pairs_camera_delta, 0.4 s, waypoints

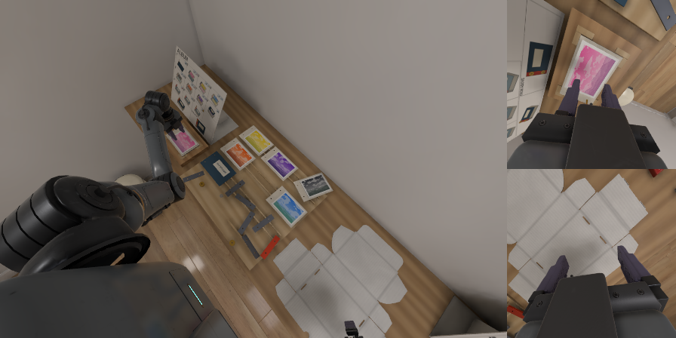R 310 534 567, 33 35 87, 15 90 -42, 94. L -364 -171 901, 0 41 91, -56 75 -34, 43. Base. Head 47 66. Camera 867, 0 -41 -91

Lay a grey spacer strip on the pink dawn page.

R: position x=+0 y=+0 z=+0 | L: position x=+13 y=+34 z=-7 rotation rx=+0.2 ry=-16.1 rz=-36.1 grip=-7 | base forward=+0 left=+0 turn_left=+0.0 | head pan=-0.1 tilt=+0.0
